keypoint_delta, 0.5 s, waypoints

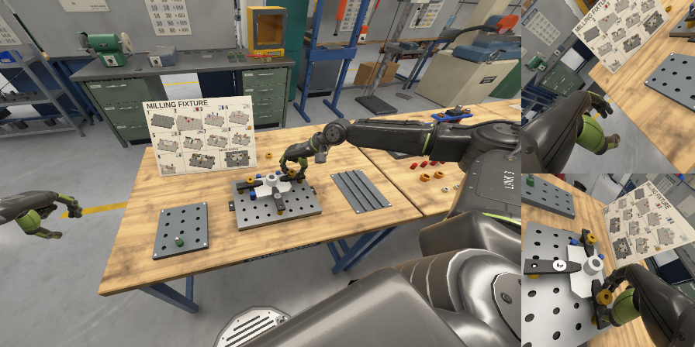R 120 480 470, 1 100 1, -90 1 44, 34, tips 15 22 125, 24 71 125, 7 71 125, -10 40 66, -22 39 59. L -488 410 220, 0 100 -1, -4 -1 -100, 39, tips 15 -20 124, 24 -74 125, 6 -74 125, -10 -40 66, -21 -39 59. Base. Head -23 46. Camera 572, 0 72 69, 100 0 0

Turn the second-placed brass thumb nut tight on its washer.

R501500499503501548493501453t500500500i500500500r500500500l500500500 L500500500t500500500m499500500r500500500l500500500 B500500500
